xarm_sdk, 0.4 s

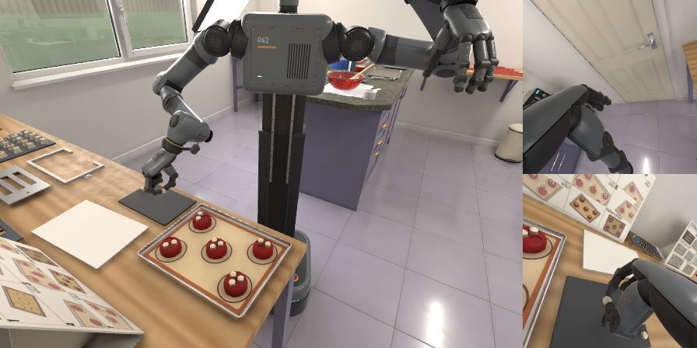R 428 -339 63, 0 1 -100, 65 -76 -1, 1, tips 17 32 108, 25 55 109, 6 44 64, -13 42 57. L 440 358 445, 0 -1 -100, -97 -24 0, 96, tips 17 13 122, 29 -106 123, 6 -107 125, -18 -107 121. Base. Camera 1081 56 572, -84 -11 -53, -14 99 2
right.set_servo_cartesian([427.8, -338.7, 63.0, -179.6, -0.5, 40.5])
right.set_gripper_position(10)
right.move_thumb(16.7, 32.2, 107.6)
right.move_index(24.7, 55.4, 109.3)
right.move_middle(5.6, 44.3, 63.9)
right.move_ring(-13.4, 41.8, 57.1)
left.set_servo_cartesian([440.2, 357.6, 445.2, 179.7, -0.8, -75.9])
left.set_gripper_position(850)
left.move_thumb(16.9, 12.7, 122.0)
left.move_index(29.1, -106.0, 123.5)
left.move_middle(5.6, -106.9, 124.6)
left.move_ring(-18.0, -107.0, 121.0)
base.move(0.0, 0.0, 0.0)

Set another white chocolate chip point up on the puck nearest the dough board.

right.set_servo_cartesian([507.3, -296.4, 63.7, -179.4, -0.4, 33.4])
right.set_gripper_position(0)
right.move_thumb(18.2, 38.2, 105.1)
right.move_index(24.7, 49.6, 105.9)
right.move_middle(5.6, 44.7, 63.2)
right.move_ring(-13.3, 41.7, 57.1)
left.set_servo_cartesian([439.8, 357.6, 445.2, 179.7, -0.9, -75.9])
